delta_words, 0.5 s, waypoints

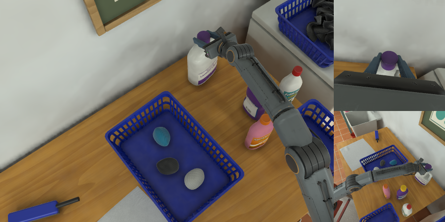R 66 1121 911, -45 50 74, 85 0 52, 57. Camera 1393, -7 89 45, 100 8 0

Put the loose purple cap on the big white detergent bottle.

R right 3 down 10 away 3 tipnear 1 cw 24 close 10
